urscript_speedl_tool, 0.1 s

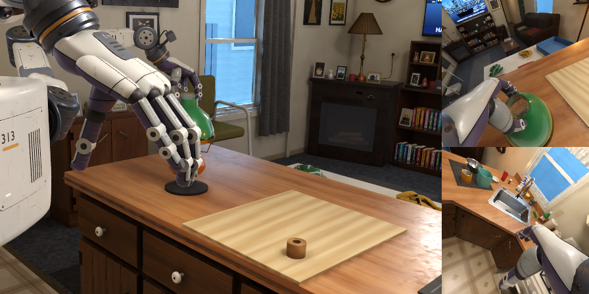R -85 155 520, 0 100 0, 98 0 -18, 96, tips 15 -12 123, 21 106 124, 4 106 125, -13 107 122, -28 104 102. L -91 256 1560, 22 94 -24, -73 0 -68, 52, tips 15 -12 125, 24 -79 125, 6 -78 125, -10 -43 56, -22 -41 51. Base. Camera 1449, 1 25 97, 100 -3 0

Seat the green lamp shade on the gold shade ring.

speedl(in_tool([0.000, 0.000, 0.000, 0.00, 0.00, 0.00]), a=5) # right
rq_move(0) # right
set_thumb([0.000, 0.000, 0.000]) # right
set_index([0.000, 0.000, 0.000]) # right
set_middle([0.000, 0.000, 0.000]) # right
set_ring([0.000, 0.000, 0.000]) # right
set_little([0.000, 0.000, 0.000]) # right
speedl(in_tool([-0.005, -0.004, 0.028, 0.00, 0.00, 0.00]), a=5) # left
rq_move(157) # left
set_thumb([0.000, 0.000, 0.000]) # left
set_index([0.000, 0.000, 0.000]) # left
set_middle([0.000, 0.000, 0.000]) # left
set_ring([0.000, 0.000, 0.000]) # left
set_little([0.000, 0.000, 0.000]) # left
set_base([0.000, 0.000, 0.00])
